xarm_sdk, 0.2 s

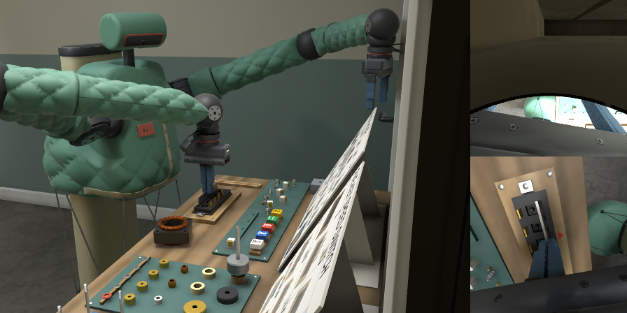R 558 -253 47, 0 -2 -100, -97 -23 0, 2. L 881 125 246, 0 0 -100, 0 -100 0, 110. Camera 1260 -1222 491, -51 81 -29, 85 53 -1
right.set_servo_cartesian([557.9, -253.0, 47.4, 179.9, -1.0, -76.8])
right.set_gripper_position(16)
left.set_servo_cartesian([880.7, 124.6, 246.5, -179.8, 0.1, 0.0])
left.set_gripper_position(850)

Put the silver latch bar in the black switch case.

right.set_servo_cartesian([557.2, -252.5, 44.8, 180.0, -1.4, -76.8])
right.set_gripper_position(2)
left.set_servo_cartesian([880.7, 124.2, 246.5, -179.8, 0.1, 0.0])
